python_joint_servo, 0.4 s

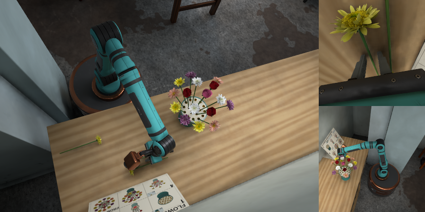R joints -1 11 103 -20 71 110, 728 -55 818, -6 -33 -94, 98 -19 0, 28. Base. Camera 832 -184 1968, -26 28 -92, 51 85 11
arm.servo_j([-0.026, 0.194, 1.798, -0.351, 1.240, 1.917])
arm.gripper.move(0.028)
base.move(0.000, 0.000, 0.000)

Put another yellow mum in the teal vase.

arm.servo_j([-0.027, 0.195, 1.798, -0.352, 1.239, 1.917])
arm.gripper.move(0.006)
